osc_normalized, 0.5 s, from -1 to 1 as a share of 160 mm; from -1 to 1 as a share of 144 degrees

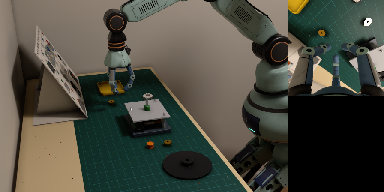R 575 -5 87, 0 -1 -100, -41 91 -1, 32, tips 0 -24 147, 21 12 147, -21 12 147. Base. Camera 779 1306 621, -20 -90 -40, -97 23 -3

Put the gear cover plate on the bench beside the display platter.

[-0.283, 0.594, 0.237, -0.001, -0.001, -0.122, -1.00, 0.000, -0.321, 0.004, 0.292, 0.160, -0.001, -0.283, 0.164, -0.001, 0.000, 0.000, 0.000]
